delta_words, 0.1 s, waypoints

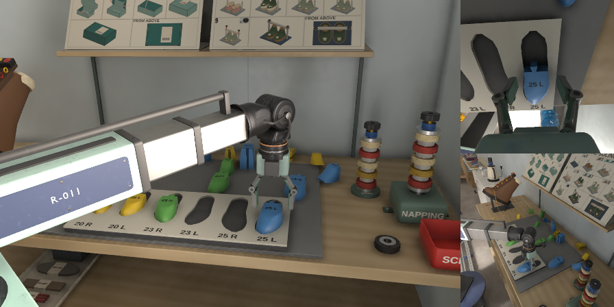R 91 473 866, 0 100 0, 98 0 -19, 72. Base. Camera 532, -1 37 93, 100 2 0

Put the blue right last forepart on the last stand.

R right 34 up 21 away 71 ccw 1 open 4 B500500499
